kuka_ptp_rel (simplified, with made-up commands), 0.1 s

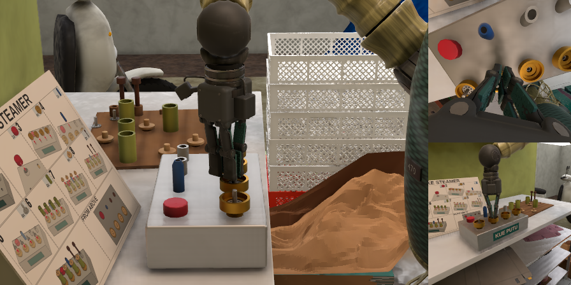R joints 137 23 60 120 -54 -65 123, 547 33 126, 0 0 -100, -72 -69 1, 6. Torso joints 467. Camera 732 1112 581, -14 -92 -35, -99 16 -2

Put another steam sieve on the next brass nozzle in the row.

GRIP(19.6)
